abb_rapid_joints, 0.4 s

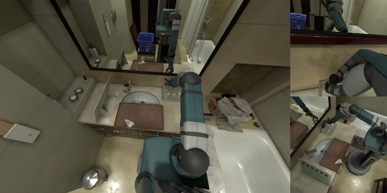R joints -1 67 78 -11 44, 780 46 954, 27 42 -87, 84 -54 0, 9, tips 15 31 124, 15 66 126, 7 44 72. Torso joints 814. Base. Head 8 55. Camera 11 183 1755, 57 8 -82, 14 -99 0
MoveAbsJ [-1.0,67.1,77.7,-10.9,44.0], vmax, fine, tool0;
g_MoveTo 8.5;
Set_thumb [14.8,31.4,124.4];
Set_index [14.8,66.3,125.7];
Set_middle [6.6,43.5,71.8];
Set_torso [813.5];
Set_base [0.0,0.0,0.0];
Set_head [8.0,54.9];

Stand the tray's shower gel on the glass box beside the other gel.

MoveAbsJ [-1.6,74.2,65.7,-6.1,43.7], vmax, fine, tool0;
g_MoveTo 5.2;
Set_thumb [15.3,33.6,123.9];
Set_index [15.0,63.3,124.6];
Set_middle [6.5,43.5,71.7];
Set_base [-0.1,0.0,0.0];
Set_head [8.0,54.8];
